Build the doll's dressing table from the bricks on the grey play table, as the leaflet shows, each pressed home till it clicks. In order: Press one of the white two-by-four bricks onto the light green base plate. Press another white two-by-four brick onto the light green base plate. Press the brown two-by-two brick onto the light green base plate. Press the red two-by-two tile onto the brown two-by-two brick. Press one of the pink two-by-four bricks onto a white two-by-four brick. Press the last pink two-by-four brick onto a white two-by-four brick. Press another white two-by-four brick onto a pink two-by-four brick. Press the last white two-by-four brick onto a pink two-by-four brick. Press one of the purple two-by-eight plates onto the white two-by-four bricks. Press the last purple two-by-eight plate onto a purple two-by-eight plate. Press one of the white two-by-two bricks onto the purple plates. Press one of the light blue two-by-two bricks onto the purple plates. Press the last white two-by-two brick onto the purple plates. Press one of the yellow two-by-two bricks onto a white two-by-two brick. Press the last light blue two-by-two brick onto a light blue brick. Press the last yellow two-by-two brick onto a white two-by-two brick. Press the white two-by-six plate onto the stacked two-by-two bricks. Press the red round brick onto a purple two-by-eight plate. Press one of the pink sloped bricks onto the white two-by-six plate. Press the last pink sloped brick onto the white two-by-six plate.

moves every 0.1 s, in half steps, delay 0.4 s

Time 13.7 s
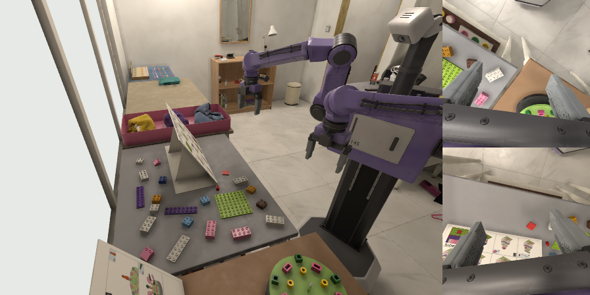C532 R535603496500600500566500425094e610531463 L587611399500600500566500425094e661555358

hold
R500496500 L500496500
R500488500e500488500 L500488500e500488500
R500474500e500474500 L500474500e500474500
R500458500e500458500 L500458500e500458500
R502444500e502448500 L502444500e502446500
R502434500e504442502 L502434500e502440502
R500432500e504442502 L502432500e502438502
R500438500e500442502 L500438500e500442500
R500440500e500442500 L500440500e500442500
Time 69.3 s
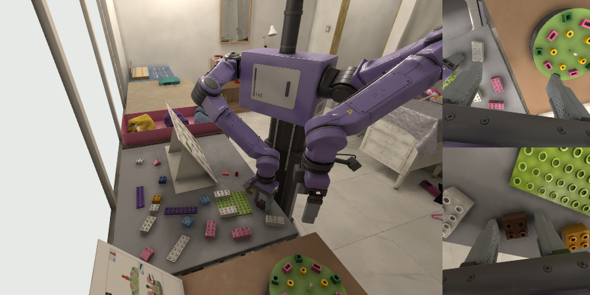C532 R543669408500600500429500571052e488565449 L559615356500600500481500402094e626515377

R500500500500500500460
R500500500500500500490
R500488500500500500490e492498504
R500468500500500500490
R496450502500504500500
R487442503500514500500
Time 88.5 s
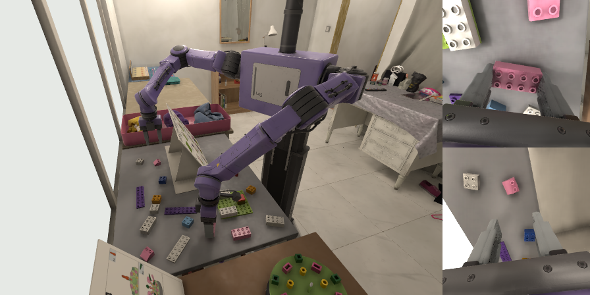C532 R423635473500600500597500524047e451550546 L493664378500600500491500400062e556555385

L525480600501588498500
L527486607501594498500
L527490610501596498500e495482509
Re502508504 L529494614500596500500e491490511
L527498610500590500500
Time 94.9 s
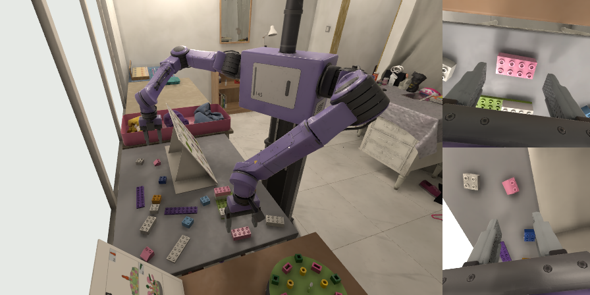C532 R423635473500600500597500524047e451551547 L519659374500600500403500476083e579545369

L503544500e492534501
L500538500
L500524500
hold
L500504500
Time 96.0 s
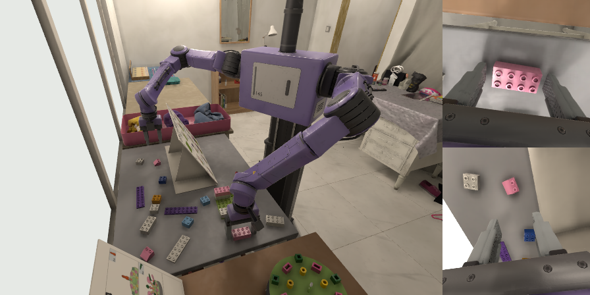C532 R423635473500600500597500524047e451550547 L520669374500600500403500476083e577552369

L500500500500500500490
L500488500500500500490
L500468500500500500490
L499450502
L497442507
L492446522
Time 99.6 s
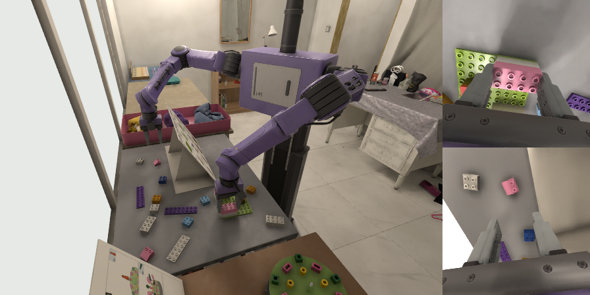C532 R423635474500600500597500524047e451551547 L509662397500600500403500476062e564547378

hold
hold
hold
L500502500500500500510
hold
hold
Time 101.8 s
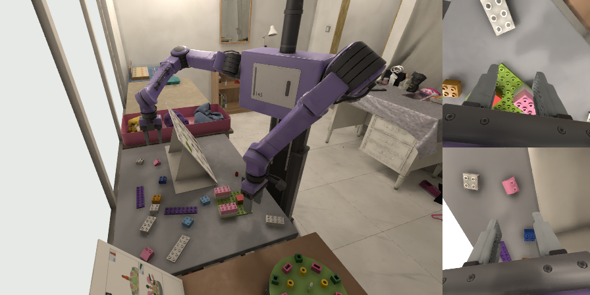C532 R423635473500600500597500524047e451551547 L533654391500600499440499420051e576528376

Le495514496
L506510499
hold
hold
hold
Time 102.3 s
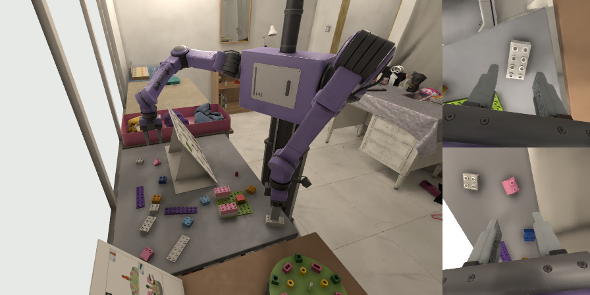C532 R423635473500600500597500524047e451551547 L551658387500600500483500401051e578524376

L501510498
L501520498
L504534498
L504544498
L504544498500502500500
L501538498
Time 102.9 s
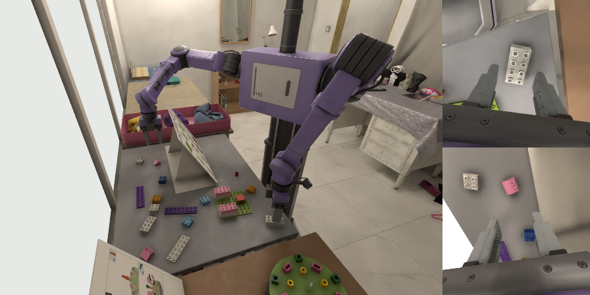C532 R423635473500600500597500524047e451551547 L552659387500600500485500401051e578525376

L500526500
hold
hold
hold
hold
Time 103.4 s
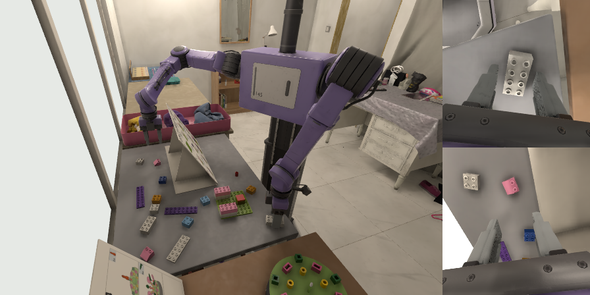C532 R423635473500600500597500524047e451551547 L552667387500600500485500401051e575532375

L501500498500500500460
L501500498500500500460
L500500500500500500460
L500498500500500500490
L500488500500500500490
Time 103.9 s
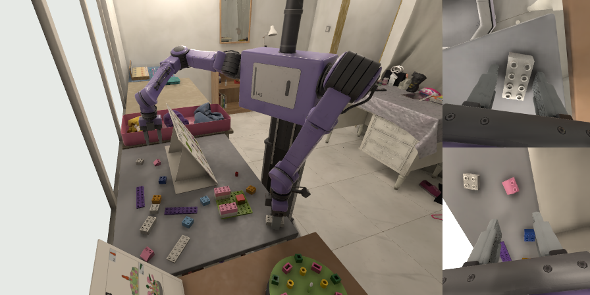C532 R423635473500600500597500524047e451551547 L552669387500600500484500401051e574534374

L500470500500500500490
L496454502500498500500
L488444506500494500500
L470444509500490500500
L447450511500484500500
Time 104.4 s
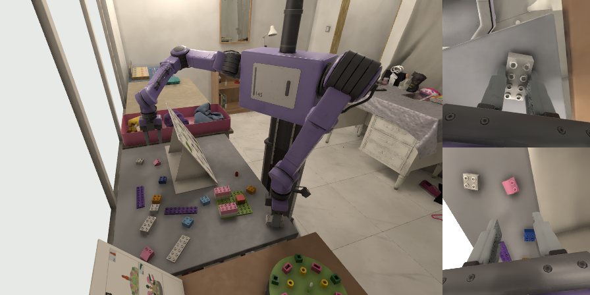C532 R423635473500600500597500524047e451551547 L552668387500600500484500401030e574533374

L419456517500478500500
L391460523500470500500e479500514
L368464529500464500500
L353468532502460501500
L353474535502462501500
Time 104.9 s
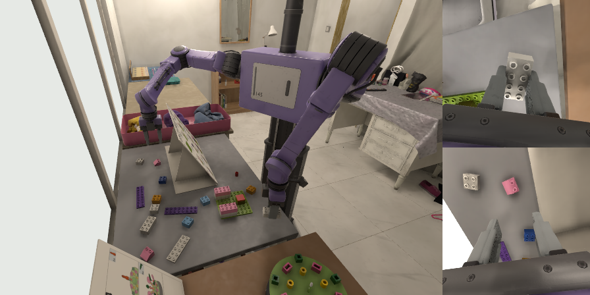C532 R423635473500600500597500524047e451551547 L547658388500600499490499400030e575525377

L364482534502466501500
L393496527502474501500
L429512517
L462520508
hold
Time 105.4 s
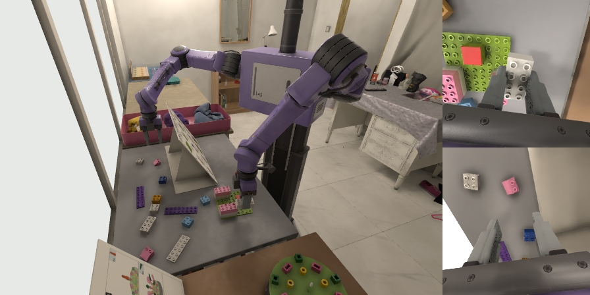C532 R423635473500600500597500524047e451551547 L521651393500600499515499401030e568526382

hold
L500502500
hold
hold
L500508500
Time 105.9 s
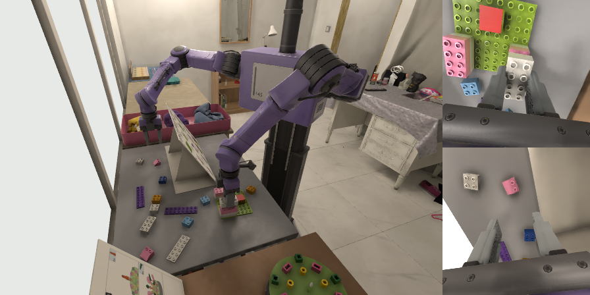C532 R423635473500600500597500524047e451551547 L509653396500600500523500403030e560532386

L500514500498498499500e497514497
L500516500e497514497
L500514500e497514497
L498512499500500500500e494512501
L500512500
L500512500
L500512500
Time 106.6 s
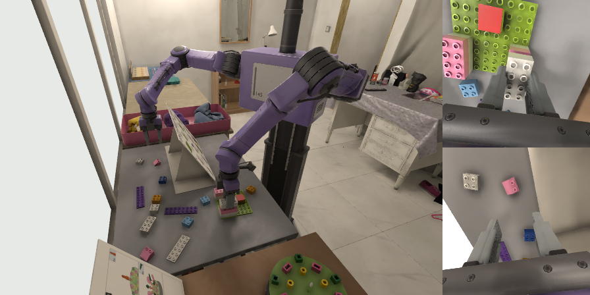C532 R423635473500600500597500524047e451551547 L509655396500600500524500403030e559534386

L500516500
L500520500
L500524500
L500526500
L500524500
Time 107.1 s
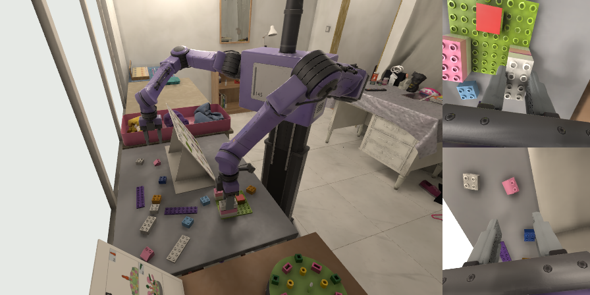C532 R423635473500600500597500524047e451551547 L509657396500600499524499403030e559535386

L500520500
L500512500
L502504501
L502502501
hold
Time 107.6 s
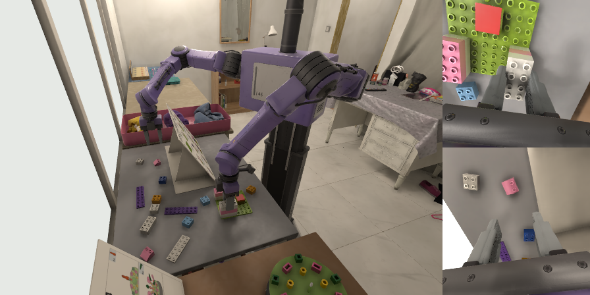C532 R423635474500600500597500524047e451551547 L509658396500600499524499403030e558536386

hold
hold
L502502501501500498510
L500502500501500498509
hold
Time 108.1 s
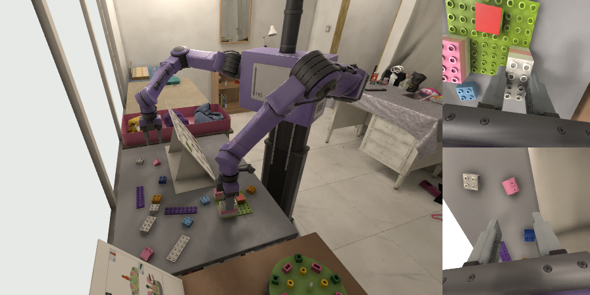C532 R423635473500600500597500524047e451551547 L509658396500600499524499403030e558536386

L501500498
L501496498
L501480498
L501460498499500502500
L505442497
L512432494499500502508e532450492
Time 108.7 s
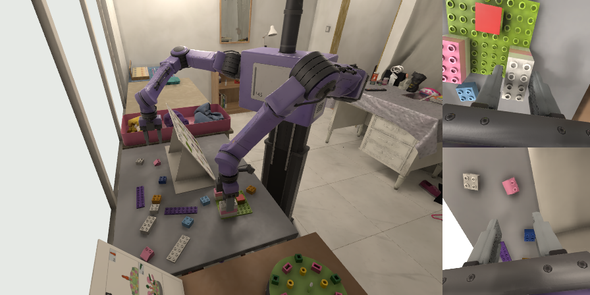C532 R423635473500600500597500524047e451551547 L509658396501600500524499403039e558536386

L527422486
L539416480
L543420476503500500500
L540434479
L527458486
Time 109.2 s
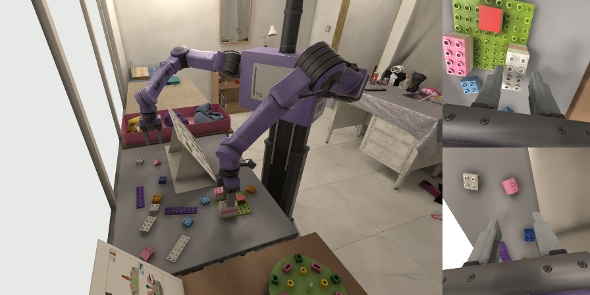C532 R423635473500600500597500524047e451551547 L509650396500600499524499403039e561530386

hold
L505492497
hold
hold
hold
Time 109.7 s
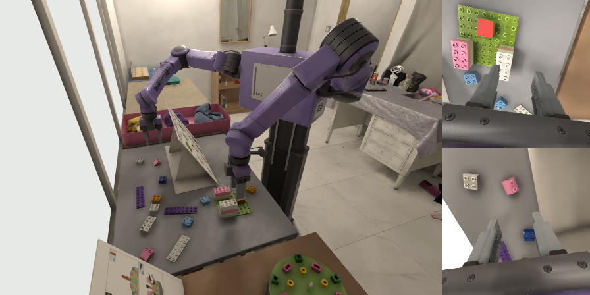C532 R423635473500600500597500524047e451551547 L517636392499600500524500403047e573519383

B502500496
B508500484
B516500466
R496502502 L494502501 B523499449
B529498437
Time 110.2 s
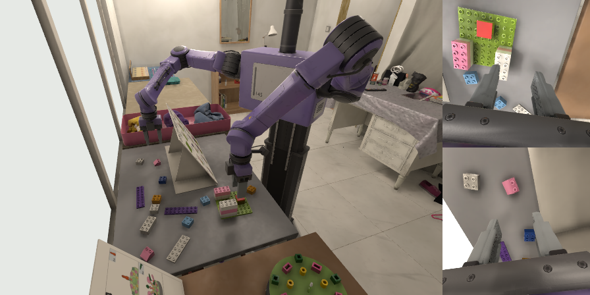C532 R423635473500600500597500524047e451551547 L517635392500600500524500403047e574518383

B532498431
R500502504 L498500503 B533498431
B530498436
B526499445
R502498501 B519499460
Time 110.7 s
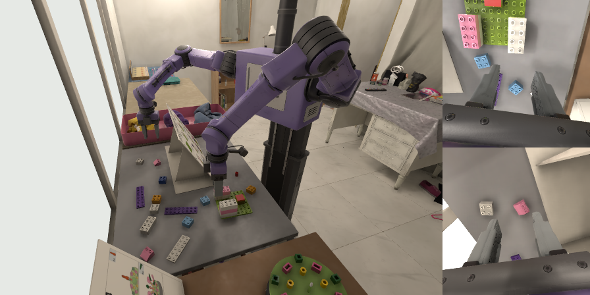C532 R415635490500600500600500509047e454551556 L495635394500600500509500400047e554518377

R503498499 B510499477
R503498497 L505498498
R504496495
hold
hold
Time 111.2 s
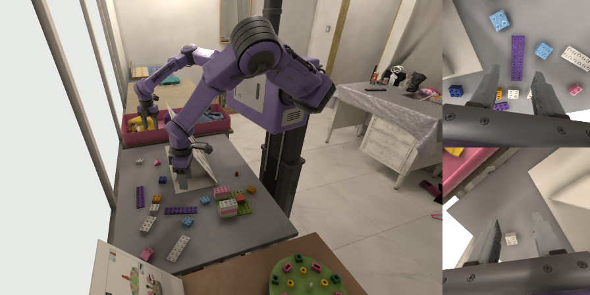C532 R409636512500600500599500489047e460551571 L469635403500600500489500401047e520518375

hold
R497502501
hold
hold
hold
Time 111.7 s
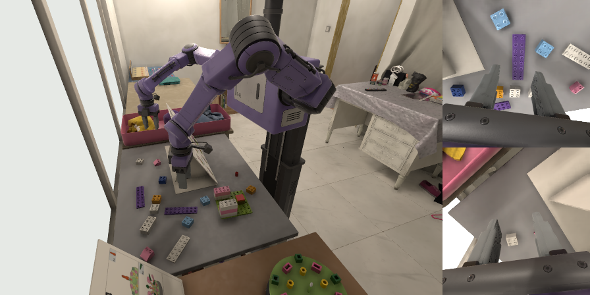C532 R409635512500600500599500489047e461551571 L469635403500600500489500401047e519518375

hold
hold
L482510490500502500536 B500500500
L462522476
L430542457500506500500
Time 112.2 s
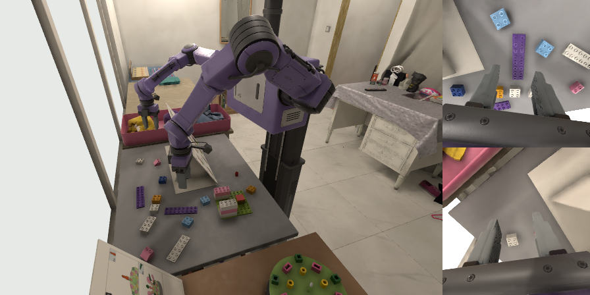C532 R409635512500600500599500489047e461551571 L469635403500600500489500401047e519518375

L402558440500508500500
L383572429500512500500e456620487
L374578424500512500500e454638497
L381578426499512502500
L396572433499510502500
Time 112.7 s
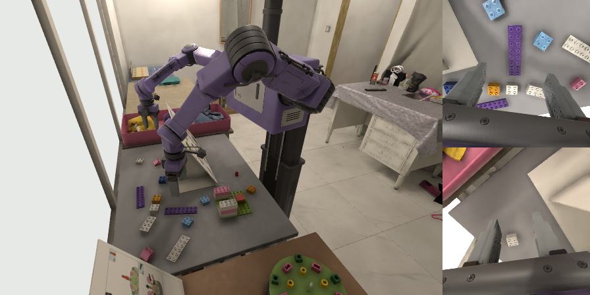C532 R409635512500600500599500489047e461551571 L462639399500600500487500401083e516522374

L427564452
L455554472
L479536487
hold
L496506499
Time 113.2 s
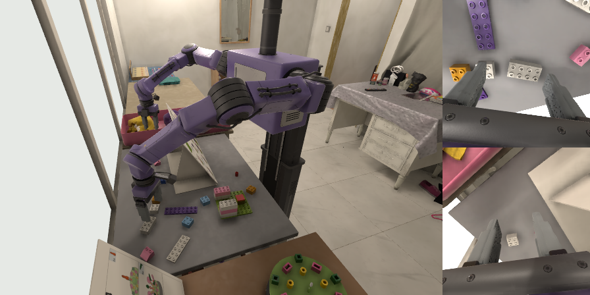C532 R409635512500600500599500489047e461551571 L440653385501600500479501402083e508548374

hold
hold
hold
L500510500
L502520501
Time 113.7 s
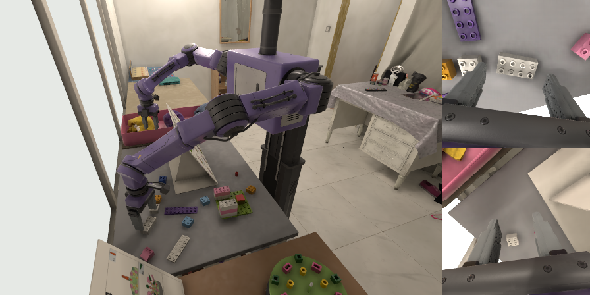C532 R409635512500600500599500489047e461551571 L436659382500600500479500402083e506558377

L503534499
L503544499500502500500
L503544499
L500538500
L500524500
hold
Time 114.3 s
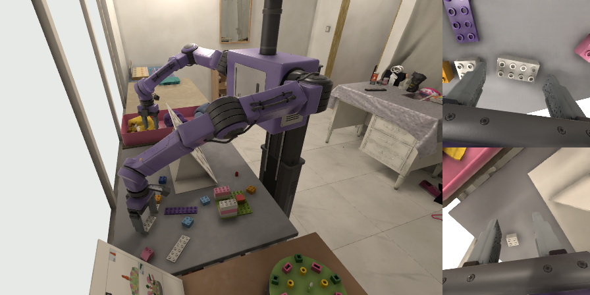C532 R409635512500600500599500489047e461551571 L436663382500600500479500402083e505560378

L500504500
hold
hold
L500500500500500500460
L500500500500500500460
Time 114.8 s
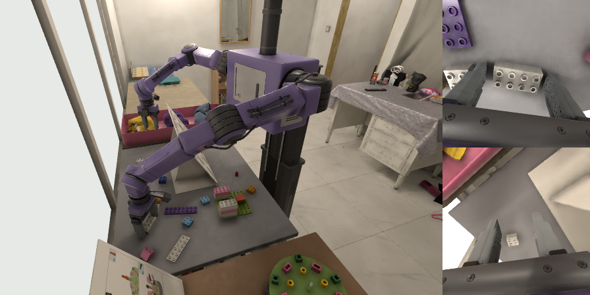C532 R409635512500600500599500489047e461551571 L436669382500600500478500402083e505566380

L500500500500500500460
L500500500500500500490
L500488500500500500490
L502468501500500500490
L507448504500504500500
L521438511500512500500e512432464
L546442526500524500500
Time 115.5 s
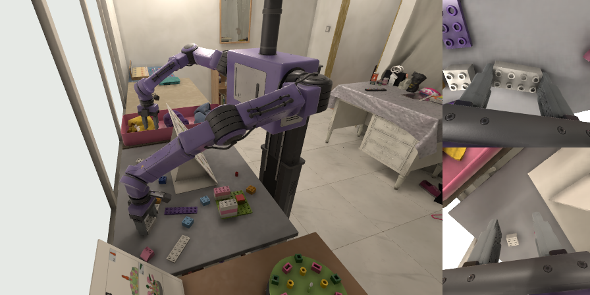C532 R409635512500600500599500489047e461551571 L436669382500600500478500402062e505566380

L577448541500536500500
L605460557501546498500
L627468568501558498500
L641476577501566498500e534416474
L646482581501572498500e531426483
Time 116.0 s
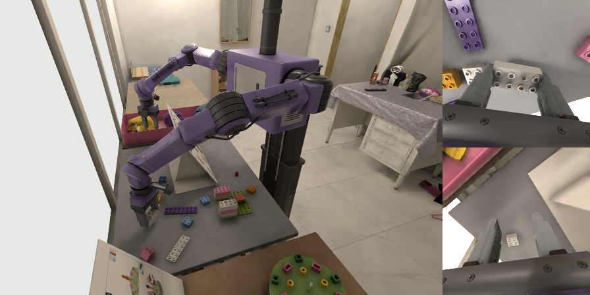C532 R409635512500600500599500489047e461551571 L440659385500600500471500404062e506556376

L650484582501574498500e529434489
L650484582501574498500e520440503
L650486582501574498500e513446513
L648486582501570498500e504452527
L641490577501564498500e498460531
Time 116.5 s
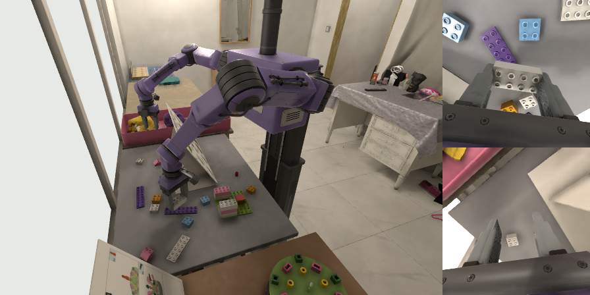C532 R409635512500600500599500489047e461551571 L464653398499600500435499424062e513538370

L627494568501552498500e493472533
L600504553501538498500e488490530
L564516534501524498500e482508521
L535522520501514498500
L514518509
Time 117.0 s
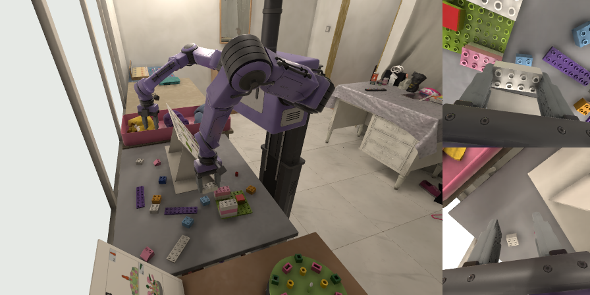C532 R409635512500600500599500489047e461551571 L492651414499600500407499462062e515526372

hold
hold
hold
hold
L499506497
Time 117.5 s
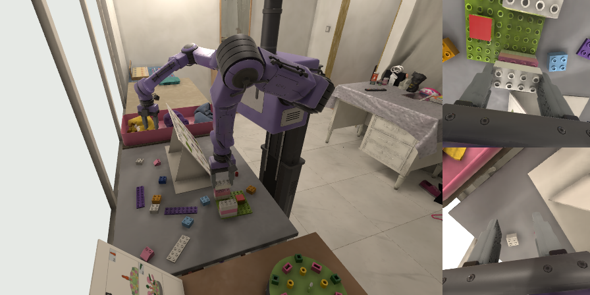C532 R409635512500600500599500489047e461551571 L503653420500600500403500476062e512527377

L499512497
L499514497
L498512499
L498512499
L500512500
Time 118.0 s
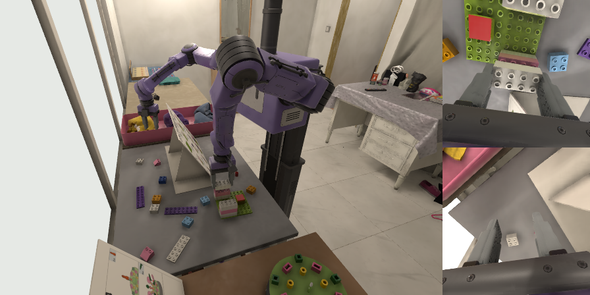C532 R409635512500600500599500489047e461551571 L503654420500600500403500476062e512527377

L500514500
L500514500
L500516500
L500520500
L500522500500500500500
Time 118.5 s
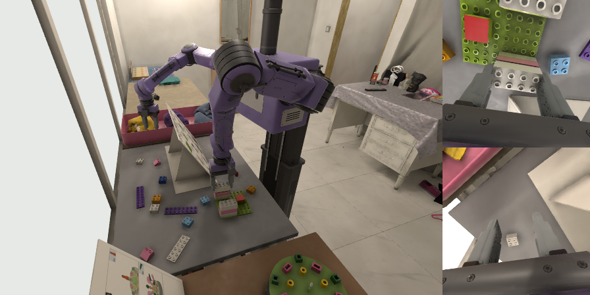C532 R409635512500600500599500489047e461551571 L503656420500600500403500476062e511529377

L500526500
hold
L500520500
L500512500
L500504500
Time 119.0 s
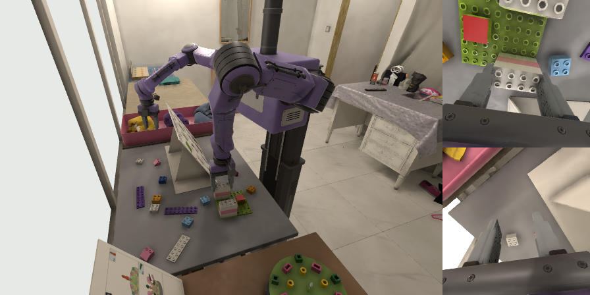C532 R409635512500600500599500489047e461551571 L503657420500600500403500476062e510530377

L500502500
hold
hold
hold
hold
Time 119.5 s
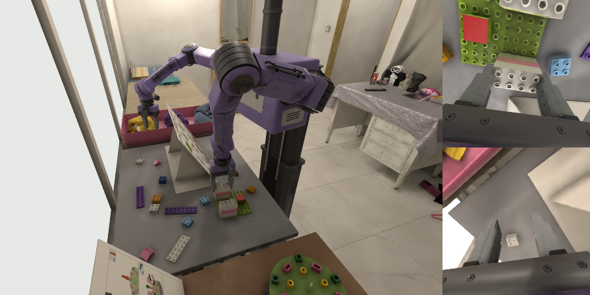C532 R409635512500600500599500489047e461551571 L503657420500600500403500476062e510530377

L500502500500500500510
hold
hold
hold
L501496498
L501480498
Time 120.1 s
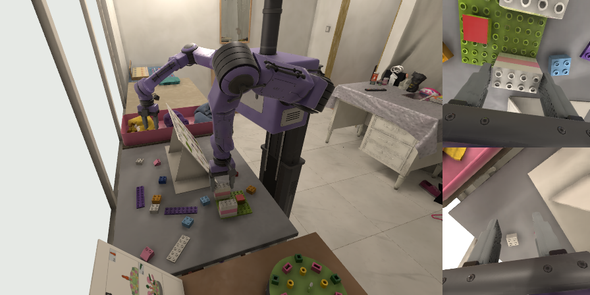C532 R409635512500600500599500489047e461551571 L503657420500600500403500476072e510530378

L501462498500498500500
L491452497500492500500
L482452492500480500500e527462488
L458460481500464500500
L438470471500446500479
L418480462500430500500
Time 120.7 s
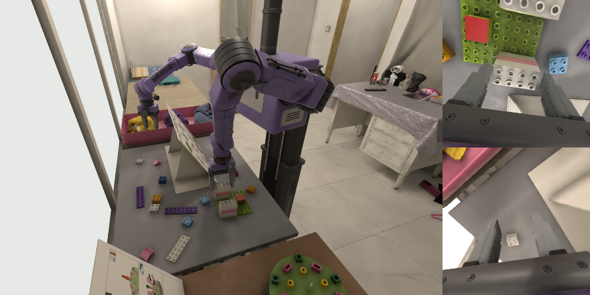C532 R409635512500600500599500489047e461551571 L503654420500600500403500476072e511528377

L405488455500416500500e507504485
L400494453500408500500e500514487
L400498453500404500500
L402504454502404501500
L405510455502408501500
